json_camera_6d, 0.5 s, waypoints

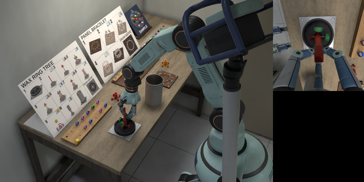R -36 115 1590, -8 82 57, -49 -53 69, 6, tips 0 -11 146, 9 5 146, -9 5 146. Base. Camera 1186, 1 -76 -65
{"arm": {"position": [-0.036, 0.115, 1.590], "rotation": [-0.867, 0.222, -0.447, -0.491, -0.532, 0.690], "gripper": 0.006, "thumb": [0.000, -0.011, 0.146], "index": [0.009, 0.005, 0.146], "middle": [-0.009, 0.005, 0.146]}, "base": [0.000, 0.000, 0.000]}

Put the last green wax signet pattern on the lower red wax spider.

{"arm": {"position": [-0.042, 0.080, 1.597], "rotation": [-0.868, 0.231, -0.439, -0.490, -0.534, 0.689], "gripper": 0.017, "thumb": [0.000, -0.016, 0.146], "index": [0.014, 0.008, 0.146], "middle": [-0.015, 0.008, 0.146]}, "base": [0.000, 0.000, 0.000]}
